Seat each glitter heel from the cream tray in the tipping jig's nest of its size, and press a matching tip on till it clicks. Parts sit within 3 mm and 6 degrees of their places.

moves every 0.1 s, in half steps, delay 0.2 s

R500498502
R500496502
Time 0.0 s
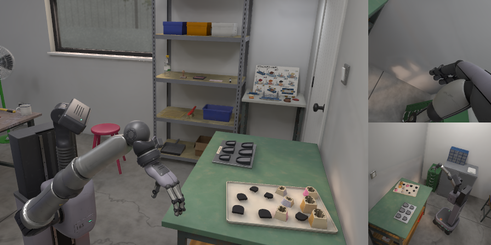C520 R492620418500600500578500438081t513490603i518589604m503590605r489590602e416623444

R500492502e500492500
R500484502e496482497
R500472502e495470495
R500462502e498462498
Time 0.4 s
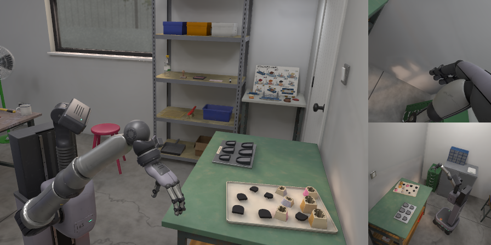C520 R492620418500600501578500438081t513490603i518589604m503590605r489590602e416623445

R500454502e500454498
R500446502e507452507
R500436500e525458527
R500430502e530456534
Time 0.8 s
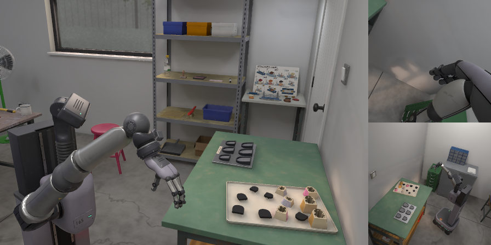C520 R492615418500600501578500438081t513490603i518589604m503590605r489590602e416618445

R502430502e523452527
R502436502e508444510
R500438500e502442502
R500436502e500440502
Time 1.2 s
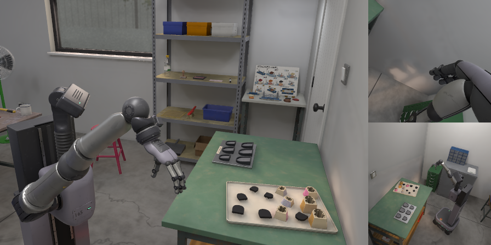C520 R492603418501600500578500438081t513490603i518589604m503590605r489590602e419610449

R500436502e500440502
R500436502e500440500
R500438502e498440500
R500438500e500440500
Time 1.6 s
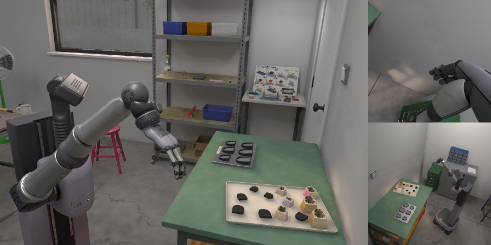C520 R491593418501600500578500438081t513490603i518589604m503590605r489590602e420600449

R502438502e500440500
R502436502e500440500
R502436502e500440500
R500436502e500440502
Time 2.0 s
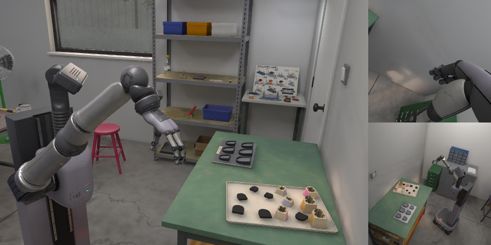C520 R491583418501600500578500438081t513490603i518589604m503590605r489590602e420590449

R500436502e500440502
R500436502e500440500
R500436502e500440500
R500436500e498440500
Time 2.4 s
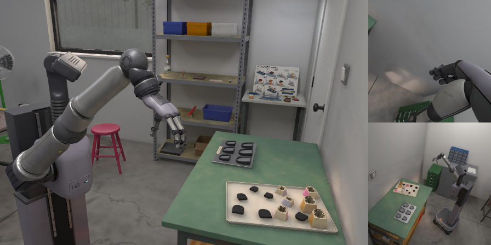C520 R491573418501600500578500438081t513490603i518589604m503590605r489590602e420580449

R500438500e498440498
R502440500e497440495
R502438502e498440498
R502438502e500440500
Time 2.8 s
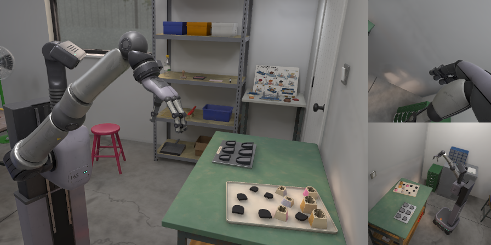C520 R491563418501600500578500438081t513490603i518589604m503590605r489590602e420570449

R500438502e500440500
R500438502e500440500
R500436502e500440502
R500436502e500440500
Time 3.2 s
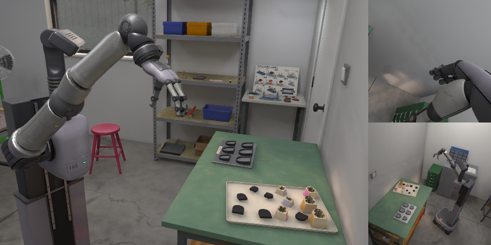C520 R492554418501600500578500438081t513490603i518589604m503590605r489590602e420560449

R500438502e498440500
R500442502e490436488
R500450502e472430468
R500458502e470436466
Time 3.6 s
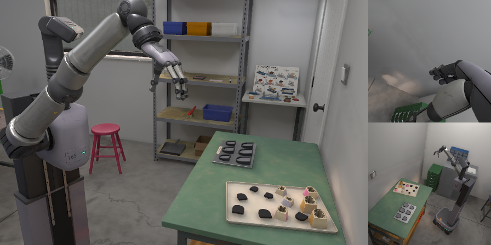C520 R492544418501600500578500438081t513490603i518589604m503590605r489590602e420550449

R498468500e478454475
R500480502e492474490
R500488502
hold
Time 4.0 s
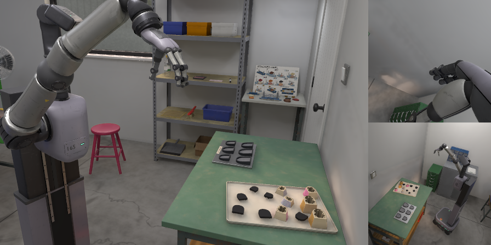C520 R492537418500600500578500438081t513490603i518589604m503590605r489590602e416540445

hold
hold
hold
R499498504 B501500504
B501500510
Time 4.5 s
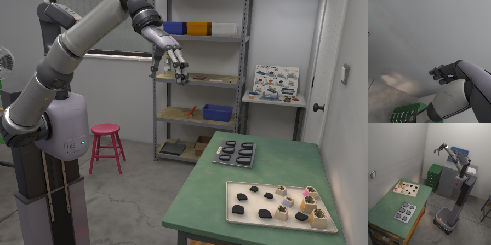C520 R492536418500600501578500438081t513490603i518589604m503590605r489590602e416539445

B502501517
B503501523
B504501529
B505501535
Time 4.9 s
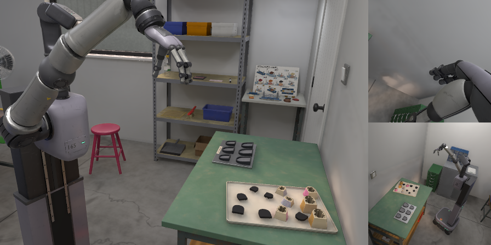C520 R494536420500600501580500440081t513490603i518589604m503590605r489590602e418539445

B506501541
B507501547
B507502553
B508502558
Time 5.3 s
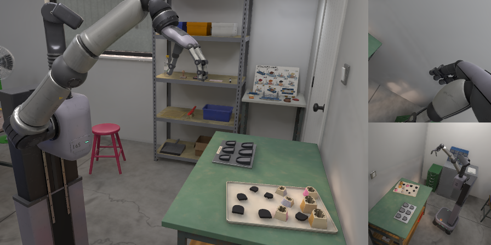C520 R504536431500600501585500448081t513490603i518589604m503590605r489590602e426539448

B508502563
B509502567
B510503571
B510503575
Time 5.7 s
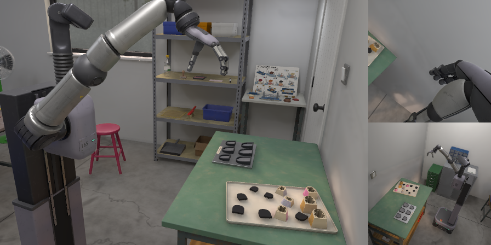C520 R518536450500600501593500462081t513490603i518589604m503590605r489590602e438539455

B510503579
B511503582
B512503584
B512503586
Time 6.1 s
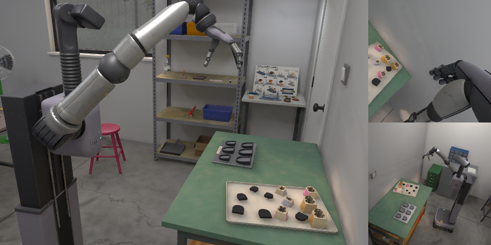C520 R532536479500600501598500483081t513490603i518589604m503590605r489590602e452539466

B512504588
B512504589
B512504590
B512503590
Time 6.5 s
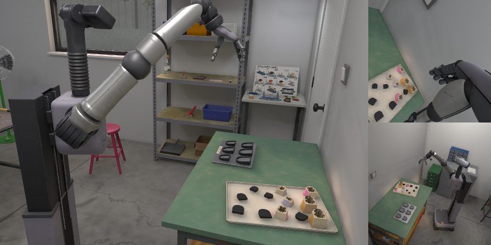C520 R539536514500600501600500507081t513490603i518589604m503590605r489590602e465539483

B512503590
B512503589
B512504588
B512504586
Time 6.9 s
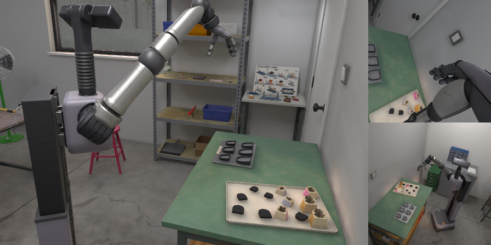C520 R537536553500600501594500533081t513490603i518589604m503590605r489590602e474539503

B511503584
B511503582
B511503579
B510503576
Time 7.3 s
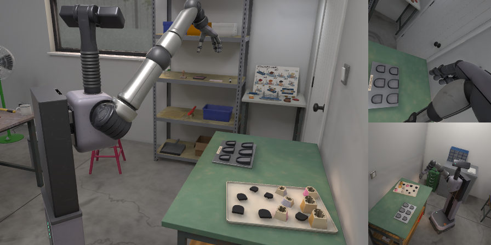C520 R527536588500600500583500555081t513490603i518589604m503590605r489590602e478539524

B509502572
B509502568
B509502563
B508502558
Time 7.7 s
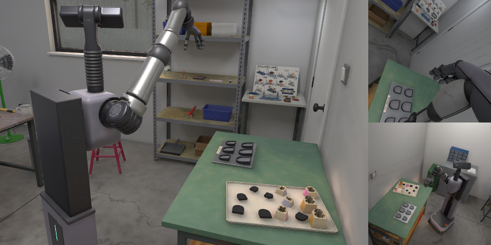C520 R510536616499600500569500572081t513490603i518589604m503590605r489590602e476539543

B507502553
B507502548
B506502542
B505501536
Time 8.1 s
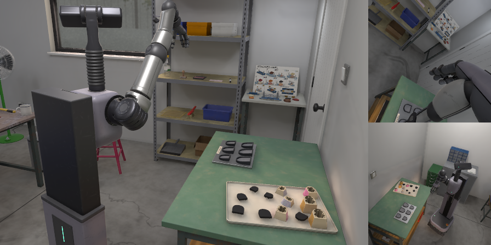C520 R493536635499600500556500583081t513490603i518589604m503590605r489590602e472539557

B504501530
B503500524
B502500517
B501500511
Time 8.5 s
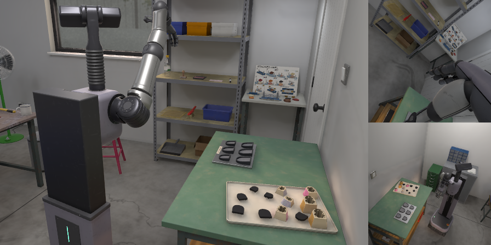C520 R481536646499600500547500588081t513490603i518589604m503590605r489590602e468539566

B502500505
B507495501
B518485499
B530474499
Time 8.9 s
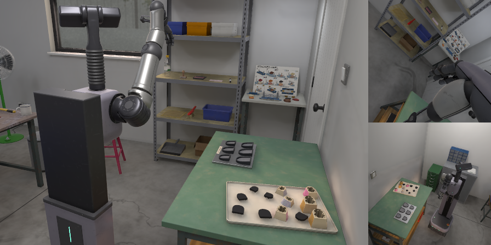C520 R476536648499600500543500590081t513490603i518589604m503590605r489590602e467539569

B539466499
B541464499
B538467500
B530474500
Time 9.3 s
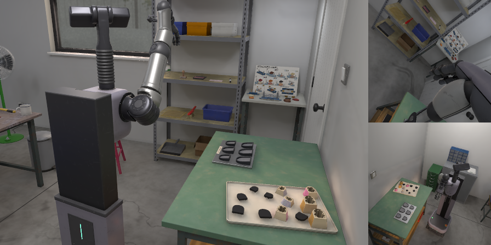C520 R488535653500600500544500590081t513490603i518589604m503590605r489590602e480539574

B518484500
hold
hold
hold
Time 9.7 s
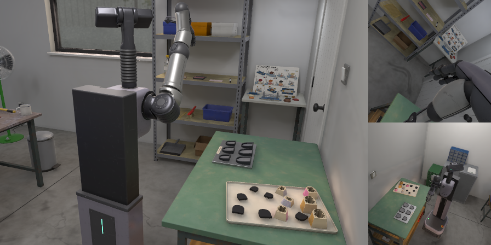C520 R507536661499600500544500590081t513490603i518589604m503590605r489590602e496538581

hold
hold
hold
hold
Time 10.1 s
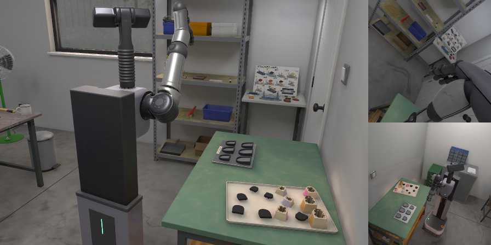C520 R504535660500600500544500590081t513490603i518589604m503590605r489590602e496539581

hold
E499500
E489501
E469504
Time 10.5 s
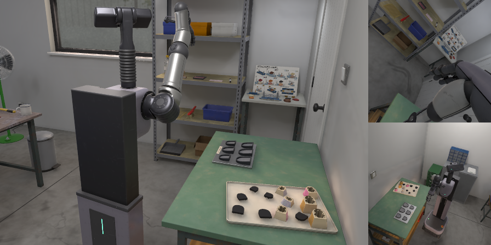C520 R505536660499600500544500590081t513490603i518589604m503590605r489590602e496539581

E442508
E412512
E384515
E360518
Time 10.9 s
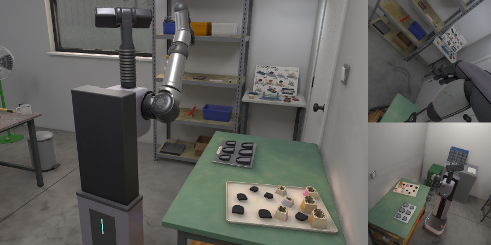C520 R505536660499600500544500590081t513490603i518589604m503590605r489590602e496539581

E342521
E330522
E325523
E326523
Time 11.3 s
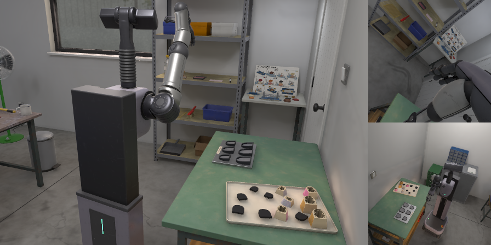C520 R505536660499600500544500590081t513490603i518589604m503590605r489590602e496539581

E335522
E350520
E372517
E398513
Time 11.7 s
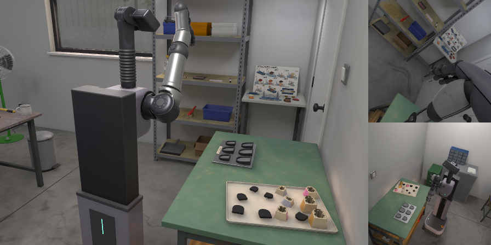C520 R505536660499600500544500590081t513490603i518589604m503590605r489590602e496539581

E428509
hold
hold
hold
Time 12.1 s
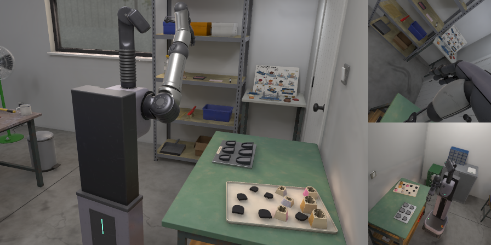C520 R505536660499600500544500590081t513490603i518589604m503590605r489590602e496539581

hold
hold
hold
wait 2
Rr500497501
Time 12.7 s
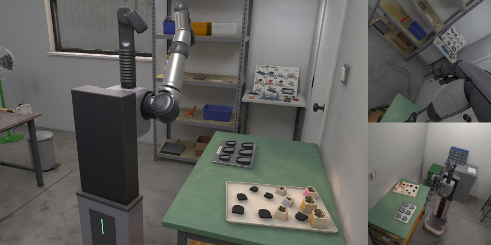C520 R505536660499600500544500590081t513490603i518589604m503590605r489590602e496539581

Ri501500500m501500500r500480499
Ri502500500r501451484
Rm502500500r502449462
Rr502467457
hold
Rr501499490
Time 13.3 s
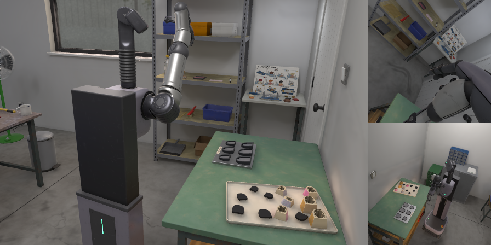C520 R505536660499600500544500590081t513490603i519589604m504590605r490544588e496539581

Rr500500495
R500500496t500505501i500492501m500494500
R507506489500502500500t500511501m500489500
R518516473500506500500t500508501m500495500
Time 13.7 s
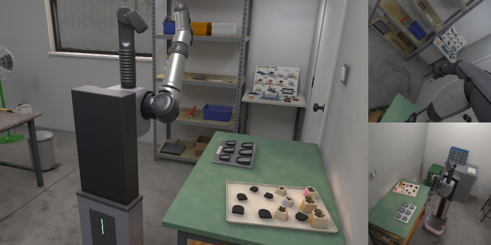C520 R505536660499600500544500590081t513489603i520589604m505590605r492533559e496539581

R532530453500510498500t500506500i500496500m500495500
R548544432502512498500t500507501i500496501m500496500r500500499
R564556405502516498500t500501500i500498500m500498500
R581568383502520498500m500499500
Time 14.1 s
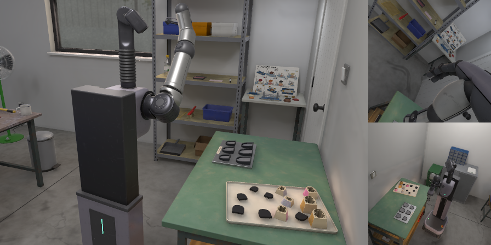C520 R508538657500600500546500589070t513499605i520580605m505582605r491534556e505536574

R590576365500524498500
R595578358500526498500
R595578356498528498500
R595578358498528496500
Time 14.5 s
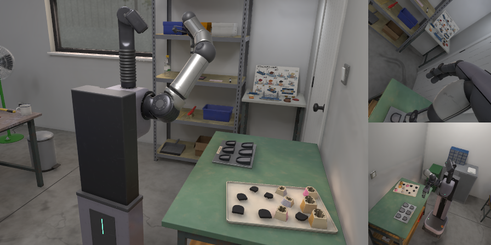C520 R518546643501600502554498584065t513501605i520578606m505579605r491534555e525536554

R593578358498526496500e575592378
R593578360498526496500e568610385
R593578358498526496500e561632397
R595576358498528496500e547642402
